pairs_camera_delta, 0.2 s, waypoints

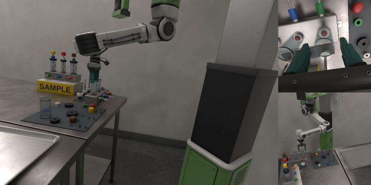R -308 -82 1039, -12 96 24, -12 23 -97, 64. Base. Camera 373, 12 -96 -24

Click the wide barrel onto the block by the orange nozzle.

position x=+1 y=-34 z=-16 rotation rx=+0.1 ry=+0.1 rz=-0.1 | base forward=+0 left=+0 turn_left=+0.0
